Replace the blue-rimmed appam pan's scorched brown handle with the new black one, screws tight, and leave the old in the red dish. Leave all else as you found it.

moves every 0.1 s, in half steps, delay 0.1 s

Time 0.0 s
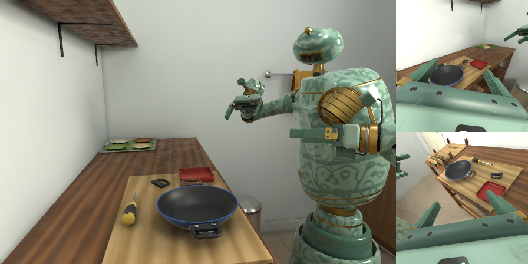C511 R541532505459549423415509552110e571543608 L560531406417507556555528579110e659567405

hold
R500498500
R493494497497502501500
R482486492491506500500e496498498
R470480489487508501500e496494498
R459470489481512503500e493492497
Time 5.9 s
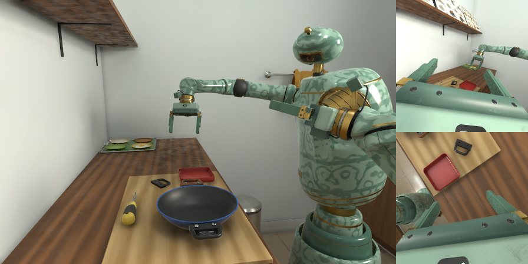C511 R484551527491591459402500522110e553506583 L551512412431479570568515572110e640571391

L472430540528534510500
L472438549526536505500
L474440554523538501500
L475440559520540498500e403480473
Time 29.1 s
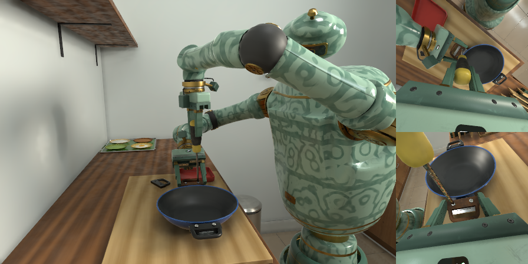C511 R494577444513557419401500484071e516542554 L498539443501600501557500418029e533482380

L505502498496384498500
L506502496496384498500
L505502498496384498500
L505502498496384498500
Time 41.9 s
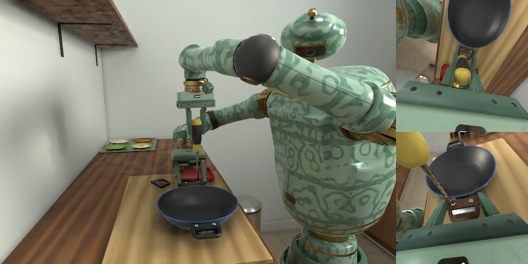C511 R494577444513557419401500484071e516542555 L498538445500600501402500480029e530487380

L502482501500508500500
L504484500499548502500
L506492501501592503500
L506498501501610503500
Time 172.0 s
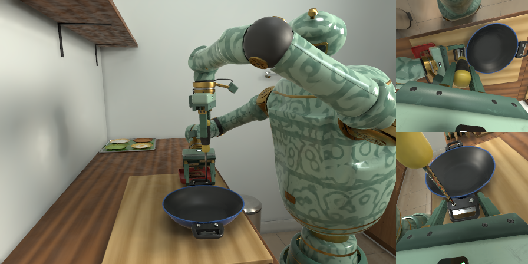C511 R501577444504557418400500495071e523551557 L505540444500600500473500404029e534480378

L500482500500494500500
L502484501500454500500
L502494501498408499500
L500498500498390499500
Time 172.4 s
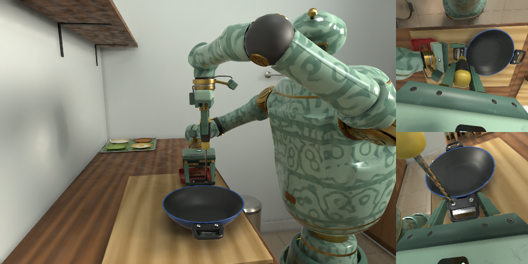C511 R501577444504557418400500495071e523551557 L505537444500600500498500400029e535479378

L500500500498388499500
L501500498498386499500
L500500500498388499500
L500498500500388500500e502496501
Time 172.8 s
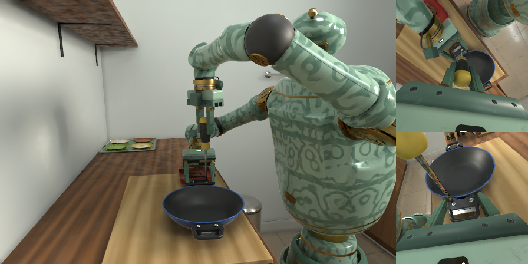C511 R501577444504557418400500495071e523551557 L505537444500600499574500433029e535478378

L502498501501386498500
L503500499499388497500
L500500500499386497500
L500500500498388499500
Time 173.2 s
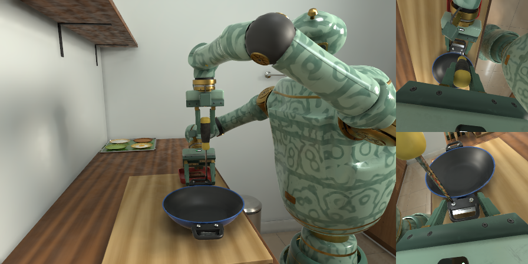C511 R501577444504557418400500495071e523551557 L505538444500600500599500513029e535478378

L502500501498388499500
L502500501498386499500
L503500499499386497500
L503500499499388497500
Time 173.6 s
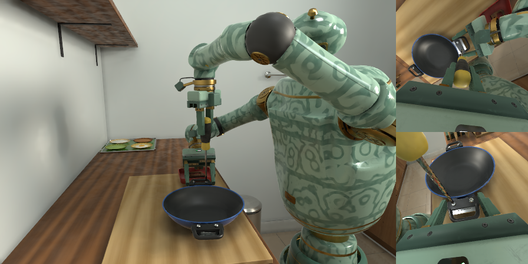C511 R501577444504557418400500495071e523551557 L505538444500600500554500584029e536478378

L500500500499386497500
L500500500498388499500
L502500501496388498500
L503498499497388497500e505492504
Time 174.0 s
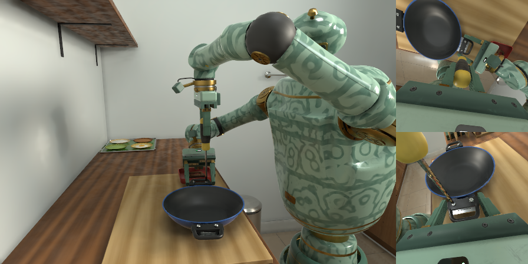C511 R501577444504557418400500495071e523551557 L505538444500600500471500596029e536478378

L501498498499386497500
L500498500498386499500
L502500501498394499500
L502506501498436499500
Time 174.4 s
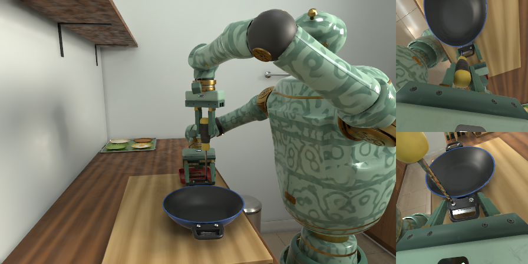C511 R501577444504557418400500495071e523551557 L505538444500600500409500540029e536476379

L502510501500486500500
L500508500502544501500
L500502500502590501500
L500502500502610501500
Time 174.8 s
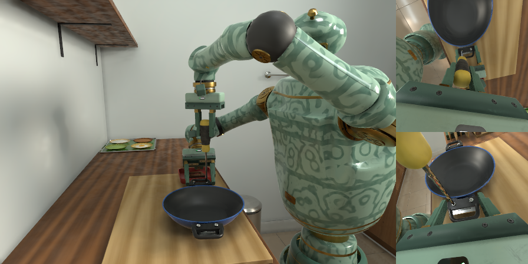C511 R501577444504557418400500495071e523551557 L505539444500600500411500546029e536477379

L502502501502614501500
L503502499502616501500
L503502499502616501500
L501502498502616501500
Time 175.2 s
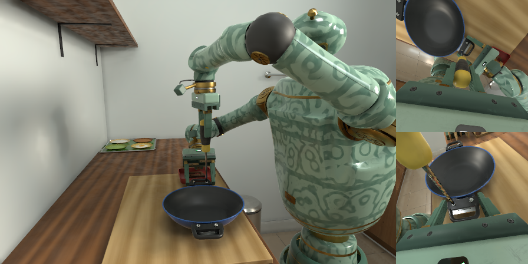C511 R501577444504557418400500495071e523551557 L505540444500600500477500597029e536478379

L500502500502614501500
L502502501501614503500
L503502499501614503500
L501502498501616503500
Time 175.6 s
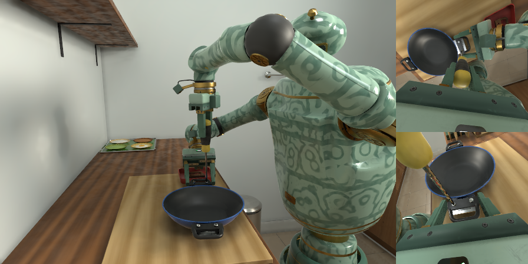C511 R501577444504557418400500495071e523551557 L505540444500600500559500581029e535479379

L501502498502616501500
L500502500502614501500
L500502500501614503500
L503502499501614503500
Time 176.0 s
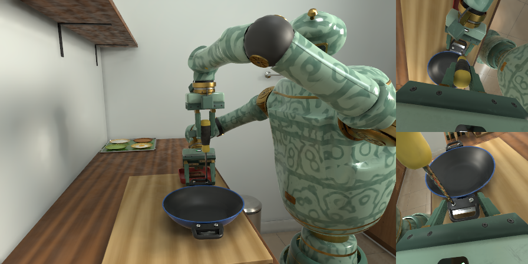C511 R501577444504557418400500495071e523551557 L505540444500600500600500508029e535479378

L501502498501616503500
L500502500501616503500
L500502500501616503500
L500502500501616503500
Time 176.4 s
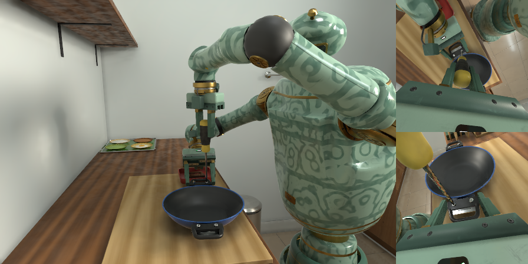C511 R501577444504557418400500495071e523551557 L505540444500600500570500429029e535479378

L500502500501614503500
L500502500501614503500
L500502500501606503500
L500502500502566501500
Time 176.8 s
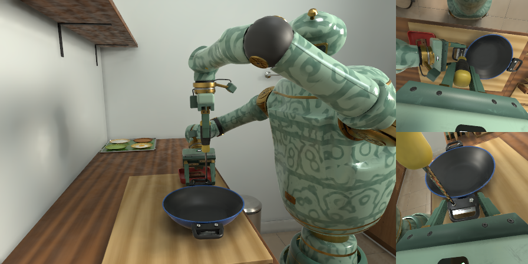C511 R501577444504557418400500495071e523551557 L505540444500600500493500400029e535480378

L500502500502526501500
hold
hold
L500490500
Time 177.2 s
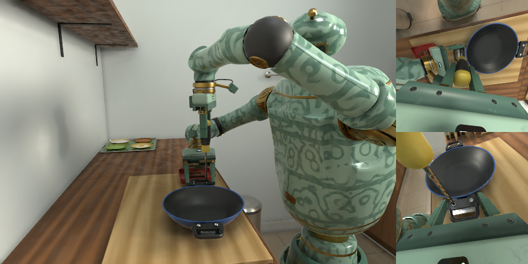C511 R501577444504557418400500495071e523551557 L505540444500600500473500404029e535480378

L500482500500492500500
L502486501500452500500
L502494501498410499500
L500498500498392499500
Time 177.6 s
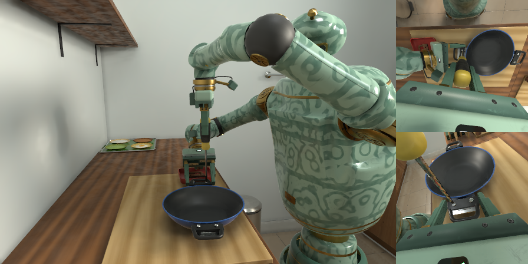C511 R501577444504557418400500495071e523551557 L505537444500600500498500400029e535479378

L500500500499388497500
L500500500499386497500e504494502
L501498498498386499500
L502498501498388499500
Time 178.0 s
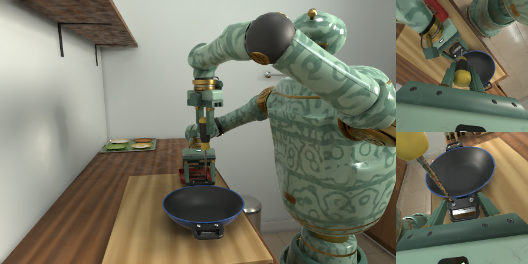C511 R501577444504557418400500495071e523551557 L505538444500600500575500434029e536478379

L502500501499388497500
L500500500499388497500
L500500500498386499500
L500500500498388499500
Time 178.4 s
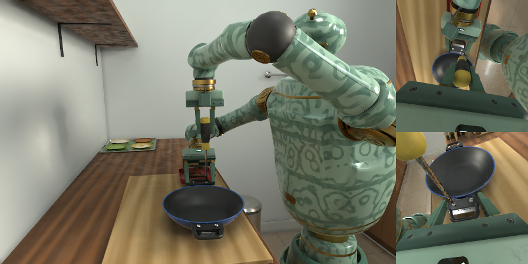C511 R501577444504557418400500495071e523551557 L505538444500600500599500514029e536477379

L503500499498388499500
L503500499498386499500
L502500501498388499500
L500498500499388497500
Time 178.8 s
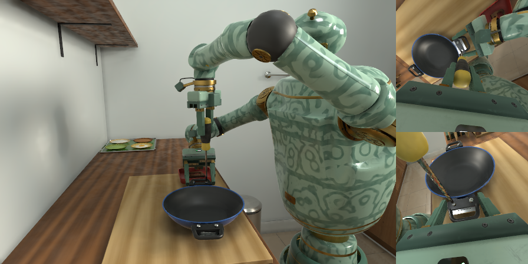C511 R501577444504557418400500495071e523551557 L505538444500600500554500584029e536477379

L500498500499388497500
L503500499498386499500
L503500499498388499500
L500500500499386497500
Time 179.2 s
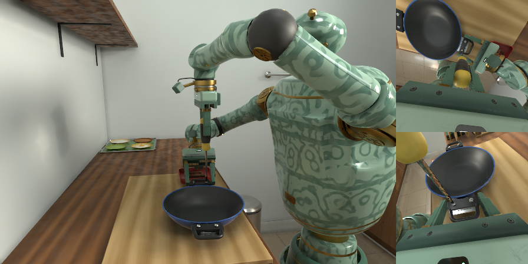C511 R501577444504557418400500495071e523551557 L505538444500600500471500596029e537476379

L500500500499388497500
L502500501497388497500
L502500501499396497500
L502506501498434499500
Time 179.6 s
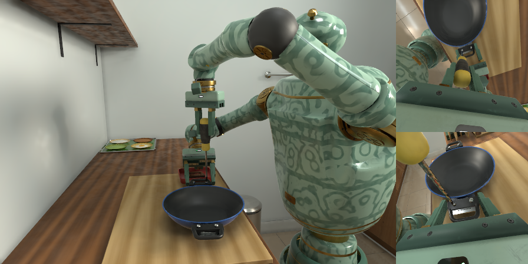C511 R501577444504557418400500495071e523551557 L505538444500600500409500541029e537476379

L503510499500484500500
L502508501502544501500
L500504500502588501500
L500502500502606501500
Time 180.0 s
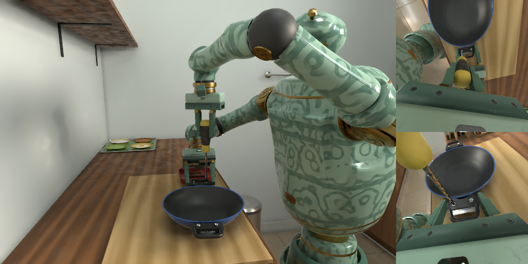C511 R501577444504557418400500495071e523551557 L505540444500600500411500545029e537476379

L500502500501610503500
L502502501501610503500
L502502501501610503500
L501502498502612501500
